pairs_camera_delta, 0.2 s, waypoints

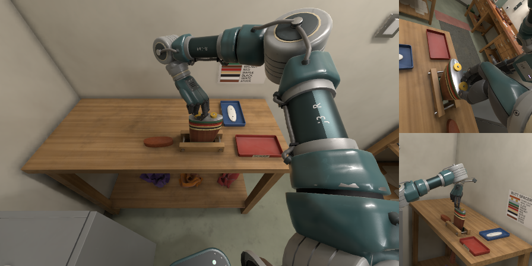R -8 -71 552, -4 65 76, 74 53 -42, 17, tips 16 30 124, 24 63 125, 6 62 124, -10 42 56, -22 42 51. Base. Head -18 48. Camera 1365, 1 -66 -75

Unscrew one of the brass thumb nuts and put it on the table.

position x=+0 y=+1 z=+1 rotation rx=+1.3 ry=-33.6 rz=-39.6 grip=-15 thumb thumb_x=+0 thumb_y=+13 thumb_z=-4 index index_x=-1 index_y=-7 index_z=-2 middle middle_x=+0 middle_y=-2 middle_z=-1 ring ring_x=+1 ring_y=-1 ring_z=+1 little little_x=+1 little_y=-1 little_z=+1 | base forward=+0 left=+0 turn_left=+0.0 | head pan=+0.1 tilt=+0.0
